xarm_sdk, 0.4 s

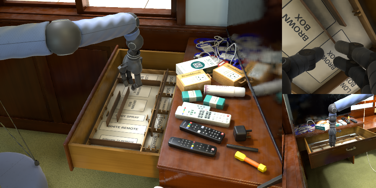R 839 16 765, -13 16 -98, -49 85 20, 16, tips 0 -20 176, 15 19 178, -15 19 178. Base. Camera 808 -1457 1823, 4 79 -61, 99 -10 -7
arm.set_servo_cartesian([838.6, 15.9, 765.1, 168.5, -1.8, -149.4])
arm.set_gripper_position(89)
arm.move_thumb(0.0, -19.9, 176.1)
arm.move_index(15.2, 18.6, 177.8)
arm.move_middle(-15.2, 18.6, 177.8)
base.move(0.0, 0.0, 0.0)

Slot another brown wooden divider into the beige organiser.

arm.set_servo_cartesian([823.2, -16.0, 763.4, 166.1, -1.6, -133.0])
arm.move_thumb(0.0, -19.6, 176.2)
arm.move_index(15.2, 18.5, 177.9)
arm.move_middle(-15.2, 18.9, 177.8)
